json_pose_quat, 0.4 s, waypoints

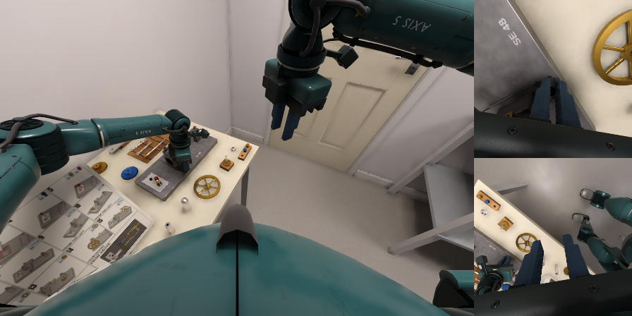R 395 -93 343, -1 1 -100, -88 -47 1, 28. L 529 195 40, -2 8 -100, -96 -28 0, 9. Base. Head 0 50. Camera 106 0 593, 64 0 -77, 0 -100 0
{"right": {"position": [0.395, -0.093, 0.343], "rotation": [0.000, 0.857, -0.515, -0.005], "gripper": 0.028}, "left": {"position": [0.529, 0.195, 0.040], "rotation": [0.024, -0.799, 0.600, 0.032], "gripper": 0.009}, "base": [0.000, 0.000, 0.000], "head": [0.001, 0.874]}

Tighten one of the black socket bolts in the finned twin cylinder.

{"right": {"rotation": [-0.002, 0.857, -0.515, -0.003]}, "left": {"position": [0.523, 0.197, 0.040], "rotation": [0.032, -0.430, 0.902, 0.020], "gripper": 0.000}, "base": [0.001, 0.000, 0.000], "head": [0.014, 0.868]}
